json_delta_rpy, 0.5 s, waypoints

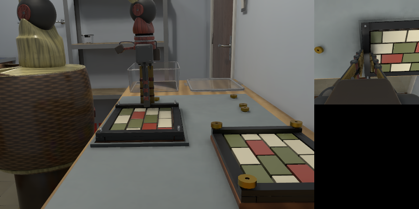R 358 -243 58, 1 0 -100, -31 -95 0, 20. Camera 140 -1132 268, 26 93 -24, 96 -28 -3

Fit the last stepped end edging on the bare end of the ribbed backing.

{"arm": {"position": {"x": 0.2, "y": 0.1, "z": -0.6}, "rotation": {"roll": 0.3, "pitch": 0.0, "yaw": 0.0}, "grip": 0.27}}
